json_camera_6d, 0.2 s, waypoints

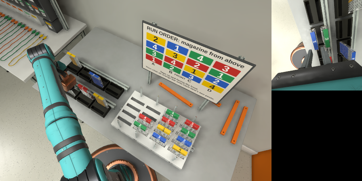R -386 -40 880, 4 48 88, 53 -75 38, 29. Base. Camera 905, -3 -48 -88
{"arm": {"position": [-0.386, -0.040, 0.880], "rotation": [-0.844, -0.453, 0.287, 0.535, -0.753, 0.384], "gripper": 0.029}, "base": [0.000, 0.000, 0.000]}

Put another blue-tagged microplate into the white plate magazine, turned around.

{"arm": {"position": [-0.409, -0.035, 0.917], "rotation": [-0.844, -0.457, 0.280, 0.535, -0.752, 0.386], "gripper": 0.029}, "base": [0.000, 0.000, 0.000]}
